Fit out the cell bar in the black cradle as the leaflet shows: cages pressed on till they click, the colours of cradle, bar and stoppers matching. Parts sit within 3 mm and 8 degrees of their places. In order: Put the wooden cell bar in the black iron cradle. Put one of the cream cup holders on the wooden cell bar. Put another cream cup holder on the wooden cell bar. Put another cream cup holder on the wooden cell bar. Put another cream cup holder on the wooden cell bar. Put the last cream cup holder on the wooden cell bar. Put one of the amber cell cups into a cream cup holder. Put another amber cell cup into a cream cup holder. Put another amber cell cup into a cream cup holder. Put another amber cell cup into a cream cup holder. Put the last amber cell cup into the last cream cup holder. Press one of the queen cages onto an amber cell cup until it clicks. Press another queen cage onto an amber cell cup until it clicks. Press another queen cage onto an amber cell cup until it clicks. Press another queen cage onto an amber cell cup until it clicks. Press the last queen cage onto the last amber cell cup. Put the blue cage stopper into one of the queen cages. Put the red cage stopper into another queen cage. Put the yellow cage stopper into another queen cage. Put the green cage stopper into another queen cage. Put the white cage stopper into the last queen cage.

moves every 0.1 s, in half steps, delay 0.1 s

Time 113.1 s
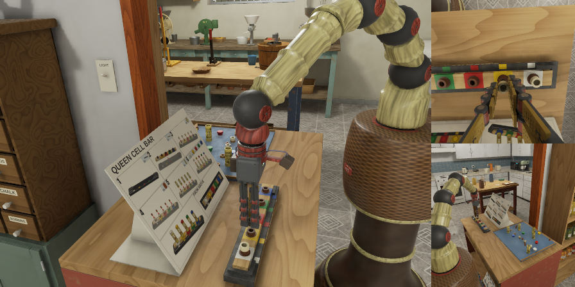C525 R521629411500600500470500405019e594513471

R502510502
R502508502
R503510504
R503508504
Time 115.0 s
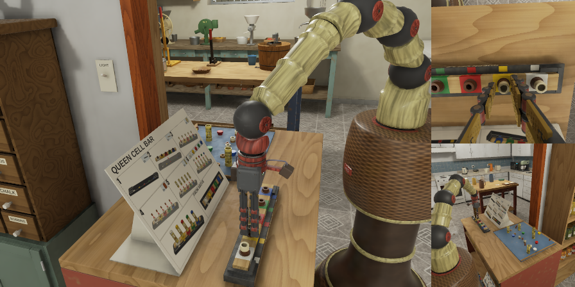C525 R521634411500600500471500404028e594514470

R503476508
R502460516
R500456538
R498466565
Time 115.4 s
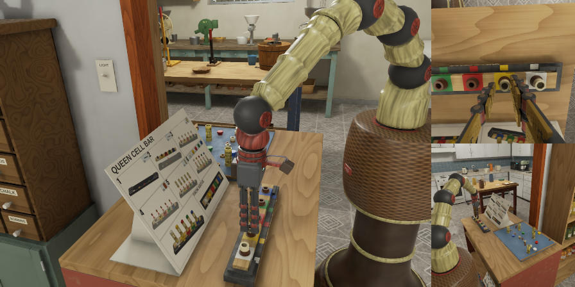C525 R521629413500600500471500404028e595510473

R496478592500504498500
R494486606500508498505
R494490618500512500500
R494492620500512500500
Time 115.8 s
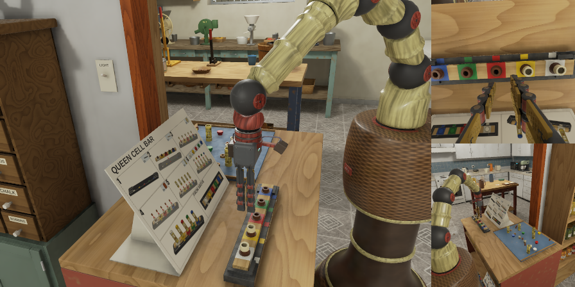C525 R519626431500600500467500405028e595502484

R494490620500514500500
R494492618502514500500
R494492618502514500500
R494492620502514500500
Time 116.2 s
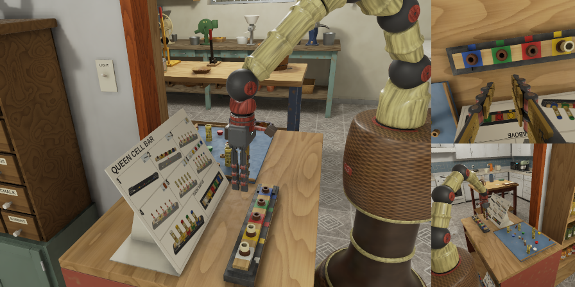C525 R517625455500600499459499409033e596496496

R494490620502514500500
R494490620502514500500
R496492620502514500500
R494492620500516500500
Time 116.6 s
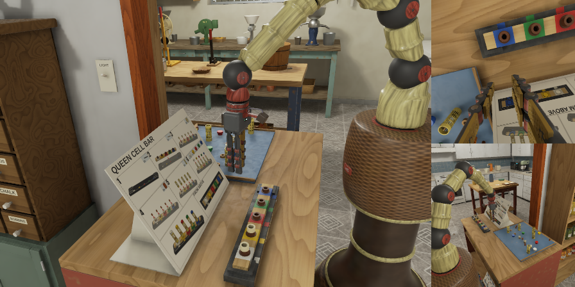C525 R516624482500600499449500414033e597492508

R494492618500514500500
R492490619502514500500
R494492618502514500500
R494492620502514500500
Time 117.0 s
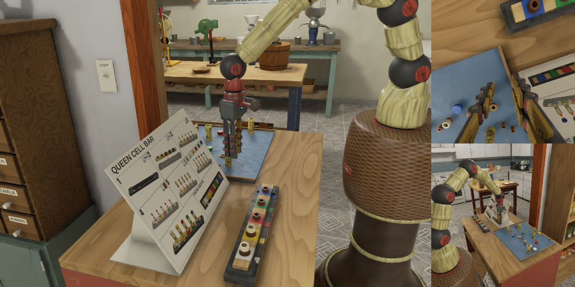C525 R514623502500600499441499419033e597490519

R494492620502514500500
R496494618502514500500
R495496614502514500500
R494502608502512502500
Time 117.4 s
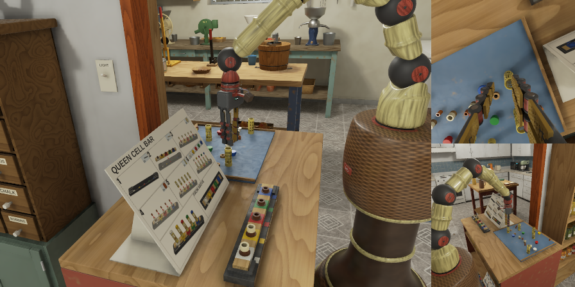C525 R512622526501600499434500425033e596489530

R493508602
R496516594
R498526577502502500500
R499534559
